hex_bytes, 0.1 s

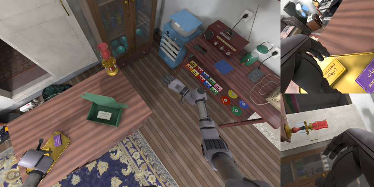R 197 753 397, -31 50 81, -82 -57 4, 50, tips 15 14 124, 23 79 125, 5 79 125, -14 79 122, -35 80 109. L -635 832 -89, 2 100 -2, 100 -2 7, 79, tips 15 0 125, 25 -94 125, 5 -94 125, -15 -94 122, -38 -92 108. Base. Camera 925, 0 93 36, 100 0 0

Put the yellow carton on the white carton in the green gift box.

8008008008008008007B78008008008008008008008008008008008008008008007A477084B80A8137392D8800800800800800800800800800800800800800800800800800800
